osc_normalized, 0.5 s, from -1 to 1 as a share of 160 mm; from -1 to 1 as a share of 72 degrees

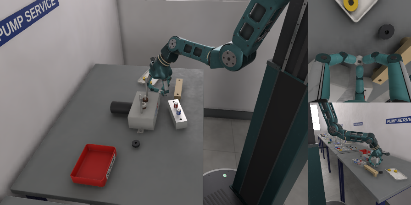R 234 -382 22, 0 1 -100, -82 57 0, 18, tips 0 -18 136, 14 8 136, -15 9 136. Base. Camera 643 434 687, -33 -71 -62, -90 44 -3

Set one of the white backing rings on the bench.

[-0.005, -0.017, -0.100, 0.000, 0.000, 0.000, 0.96, 0.000, 0.000, 0.000, 0.006, 0.003, 0.003, -0.006, 0.003, 0.003, 0.000, 0.000, 0.000]
